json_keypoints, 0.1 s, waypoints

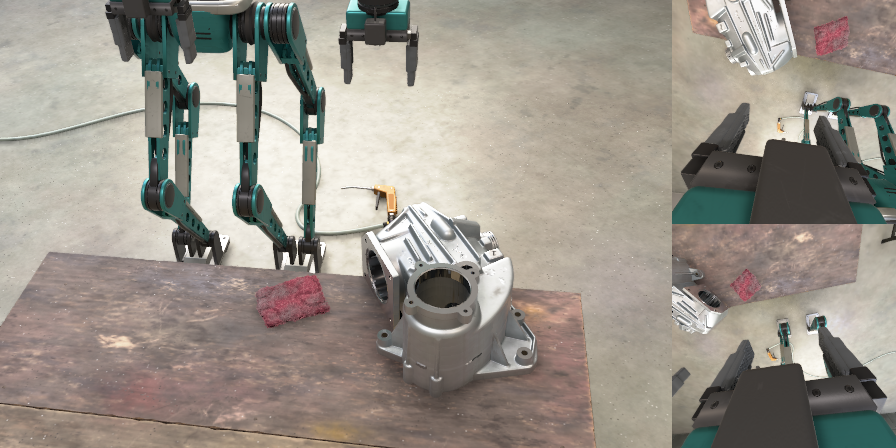R 404 72 492, 0 0 -100, 0 -100 0, 94. L 309 408 409, 0 0 -100, 0 -100 0, 94. Camera 1412 556 1055, -74 -16 -66, -16 98 -6
{"right": {"points": [403.5, 72.3, 612.1, 403.6, 129.3, 492.1, 403.5, 15.3, 492.1]}, "left": {"points": [309.0, 408.3, 529.4, 309.0, 351.3, 409.4, 309.0, 465.3, 409.4]}}

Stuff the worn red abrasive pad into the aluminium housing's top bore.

{}
